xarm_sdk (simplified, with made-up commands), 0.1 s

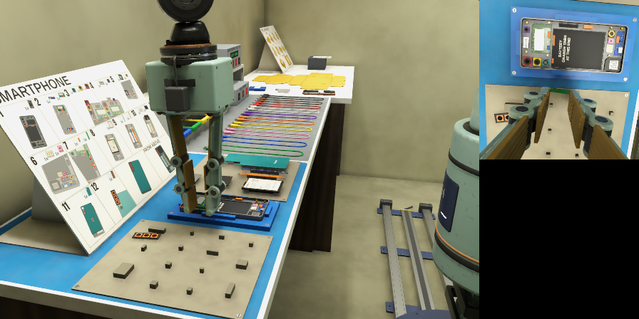R 611 358 864, -4 2 -100, -100 6 4, 29. Camera 363 976 1181, 26 -90 -35, -96 -27 -1
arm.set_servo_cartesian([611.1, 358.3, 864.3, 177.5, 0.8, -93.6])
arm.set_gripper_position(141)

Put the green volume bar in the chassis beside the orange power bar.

arm.set_servo_cartesian([607.0, 310.4, 863.3, 176.3, -0.1, -91.6])
arm.set_gripper_position(128)
